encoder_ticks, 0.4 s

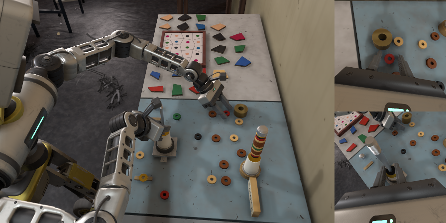R joints 87 9 -90 106 -126 57 49, 414 160 124, 39 59 -71, 84 -54 0, 25. L joints 73 56 -87 72 -88 32 -11, 634 339 17, 65 -27 -71, -39 -92 0, 44. Torso joints 335. Base. Camera 535 -427 848, -12 66 -74, 99 11 -5
3039,2155,1019,3253,619,2695,2608,25,2874,2683,1060,2870,1043,2409,1927,44,335,0,0,2048

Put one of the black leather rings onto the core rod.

3039,2155,1019,3252,619,2695,2608,47,2871,2682,1062,2866,1050,2409,1915,0,335,0,0,2048
